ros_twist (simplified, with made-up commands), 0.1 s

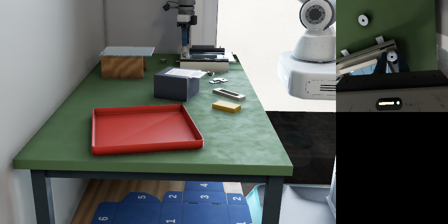R 538 -232 77, -1 0 -100, -19 -98 0, 23. Base. Camera 428 1509 402, 10 -93 -34, -99 -11 0

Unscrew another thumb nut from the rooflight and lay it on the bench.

twist: {linear: {x: 0.000, y: 0.000, z: 0.000}, angular: {x: 0.02, y: 0.00, z: 2.16}}
gripper: {position: 0.018}
cmd_vel: {linear: {x: 0.000, y: 0.000}, angular: {z: 0.00}}
